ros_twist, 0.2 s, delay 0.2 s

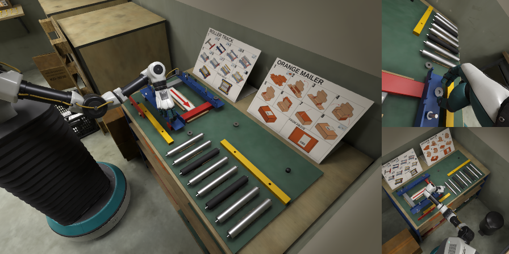R 465 -543 88, 1 0 -100, -59 -81 0, 33, tips 15 23 124, 24 71 125, 6 71 125, -10 40 65, -22 39 58. Base. Camera -34 -1068 757, 53 43 -73, 58 -81 -6

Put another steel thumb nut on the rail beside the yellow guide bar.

twist: {linear: {x: 0.041, y: -0.069, z: 0.069}, angular: {x: 0.00, y: 0.00, z: 1.02}}
gripper: {position: 0.035}
thumb: {thumb_x: 0.000, thumb_y: 0.000, thumb_z: 0.000}
index: {index_x: 0.000, index_y: 0.000, index_z: 0.000}
middle: {middle_x: 0.000, middle_y: 0.000, middle_z: 0.000}
ring: {ring_x: 0.000, ring_y: 0.000, ring_z: 0.000}
little: {little_x: 0.000, little_y: 0.000, little_z: 0.000}
cmd_vel: {linear: {x: 0.000, y: 0.000}, angular: {z: 0.00}}
